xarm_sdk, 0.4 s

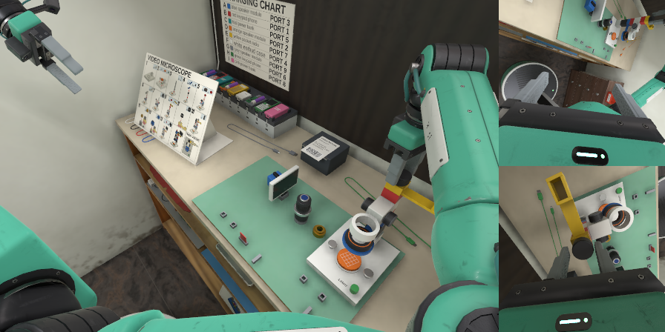R 609 -522 270, -1 -3 -100, -88 48 0, 43. L 405 145 406, 13 -64 -76, -17 -77 62, 110. Camera 132 -470 651, 62 40 -68, 52 -85 -3
right.set_servo_cartesian([608.7, -522.3, 269.7, -179.7, -1.9, -118.9])
right.set_gripper_position(332)
left.set_servo_cartesian([404.8, 144.7, 406.3, 140.7, -12.1, -3.0])
left.set_gripper_position(850)

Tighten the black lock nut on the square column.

right.set_servo_cartesian([602.5, -521.3, 269.6, -179.1, -2.9, -69.5])
left.set_servo_cartesian([404.9, 144.8, 406.3, 140.7, -12.1, -3.0])
